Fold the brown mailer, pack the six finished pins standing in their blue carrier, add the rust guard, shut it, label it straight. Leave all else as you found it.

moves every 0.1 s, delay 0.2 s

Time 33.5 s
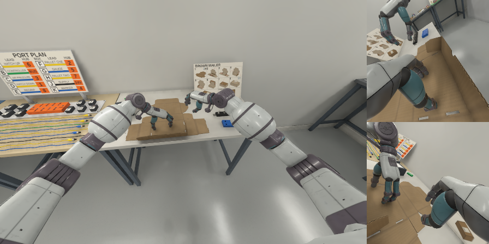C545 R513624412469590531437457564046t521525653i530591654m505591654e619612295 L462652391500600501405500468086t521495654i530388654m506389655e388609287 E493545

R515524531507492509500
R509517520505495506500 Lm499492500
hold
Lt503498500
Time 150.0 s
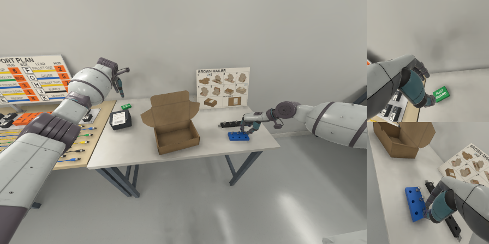C545 R597645377500600500427500568006t521539653i524574655m508555579e666555265 L381621447500600500559500419061t521483653i530401654m506401654e394577310 E493545

R500499500t500501500i500501500m500500506
R500490502t500499500i500502500m500500503
R499478505t500499500m500500503
R496478518t500499500
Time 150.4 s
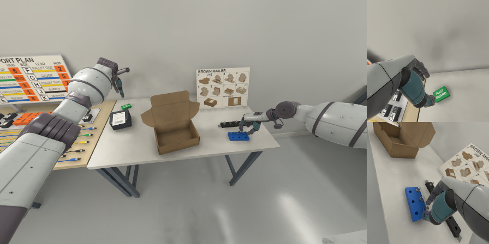C545 R597644377500600500427500568011t521536653i523580655m509555587e666555265 L381621447500600500559500419061t521483653i530401654m506401654e394577310 E493545

R492488534m500500503
R489498546m500500503
R490501550
R492507540m500500502e481512533
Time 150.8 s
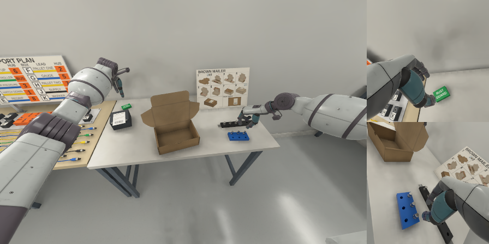C545 R595638389499600500427500568012t521535653i523581655m509554591e662559274 L381621447500600500559500419061t521483653i530401654m506401654e394577311 E493545

R494514527
R497518513
R499519504
R501513500
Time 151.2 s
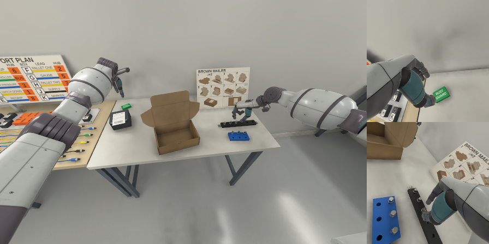C545 R592643401499600499427500568012t521535653i523581655m509554593e655564284 L381621447500600500559500419061t521483653i530401654m506401654e395577310 E493545

hold
hold
Rt500501500i500497499
Rt500504500i500494500
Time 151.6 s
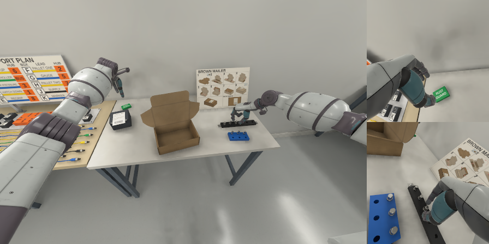C545 R592646401500600500427500568012t521535653i523581655m509554593e654565284 L381621447500600500559500419061t521483653i530401654m506401654e394577310 E493545

Rt500505500
Ri500495500
Rt500504500i501494500
Rt500504500i501494500
Rt500504500i501494500
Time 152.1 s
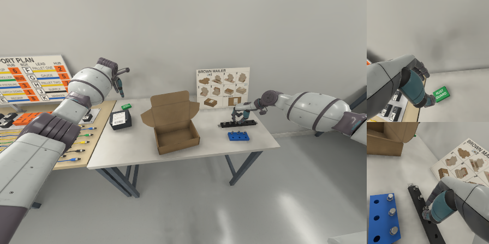C545 R592646401500600500427500568004t521540653i524574655m509554593e655565284 L381621447500600500559500419061t521483653i530401654m506401654e394577310 E493545

Rt500501500i500497499
Rt500505498i501492497m500500499
Rt501511496i502488495m500499496
R500500500t501514495i502486495
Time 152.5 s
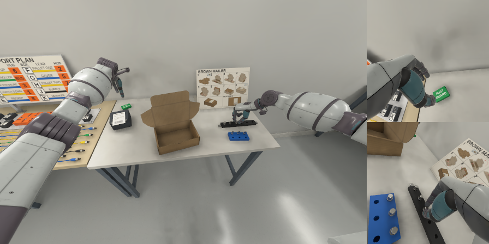C545 R592646401500600500427500568001t521542654i524571655m509554593e655565284 L381621447500600500559500419061t521483653i530401654m506401654e394577310 E493545

R500494500t502514496m500500496
R500487500m500500496
R498475497m500500496
R496467492m500500496
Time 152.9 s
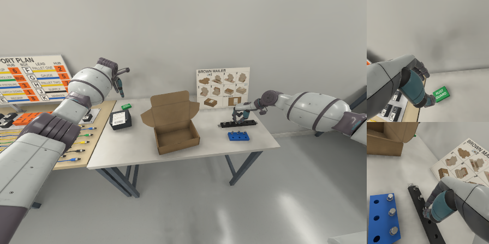C545 R592645401500600500427500568000t521543653i524570655m509554588e655564284 L381621447500600500559500419061t521483653i530401654m506401654e394577310 E493545

R490473478
R483487463m500500496
R478498452
R478499451m500501497e514486475
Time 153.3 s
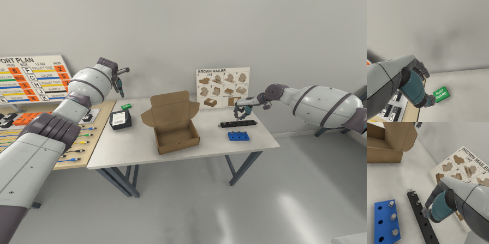C545 R589634395500600500427500568000t521543653i524570655m509554583e659560278 L381621447500600500559500419061t521483653i530401654m506401654e394577310 E493545

R479501452
R479504454
R485513466m500501498
R492521484
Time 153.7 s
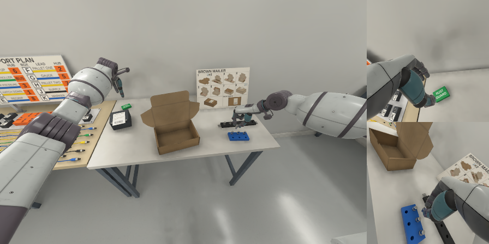C545 R581634378500600501427500568000t521543653i524570655m509555580e664555270 L381621447500600500559500419061t521483653i530401654m506401654e394577310 E493545

R498519496
R499510500
hold
hold
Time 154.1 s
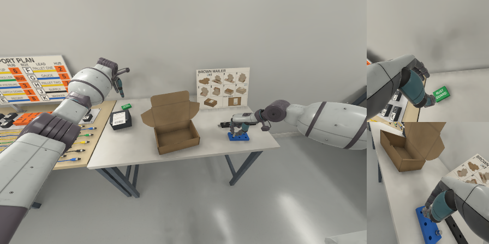C545 R577641369500600500427500568000t521543653i524570655m509556578e665556266 L381621447500600500559500419061t521483653i530401654m506401654e394577310 E493545

hold
hold
hold
R502501501
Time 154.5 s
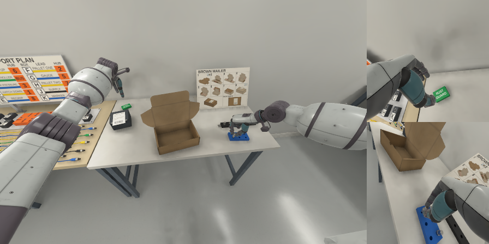C545 R577641369500600500427500568000t521543653i524570655m509556578e665556267 L381621447500600500559500419061t521483653i530401654m506401654e394577311 E493545

R502502500
R501502500
R500502500
R500502500
